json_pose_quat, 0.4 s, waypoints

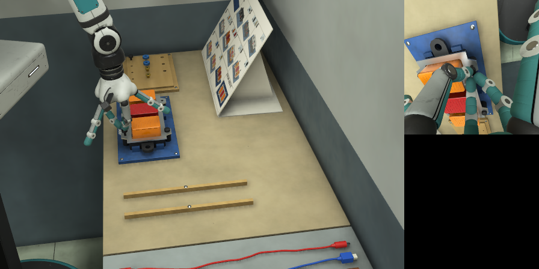R 362 187 75, 7 3 -100, -70 72 -3, 5, tips 0 -10 146, 111 -36 131, 7 8 146, -7 8 146, -113 -37 129. Base. Camera 881 -985 901, -21 80 -57, 97 23 -3
{"arm": {"position": [0.362, 0.187, 0.075], "rotation": [0.037, -0.376, 0.926, 0.001], "gripper": 0.005, "thumb": [0.000, -0.010, 0.146], "index": [0.111, -0.036, 0.131], "middle": [0.007, 0.008, 0.146], "ring": [-0.007, 0.008, 0.146], "little": [-0.113, -0.037, 0.129]}, "base": [0.000, 0.000, 0.000]}

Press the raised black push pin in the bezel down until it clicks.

{"arm": {"position": [0.362, 0.186, 0.065], "gripper": 0.006, "thumb": [0.000, -0.011, 0.146], "index": [0.114, -0.037, 0.129], "middle": [0.006, 0.009, 0.147], "ring": [-0.007, 0.009, 0.146]}}
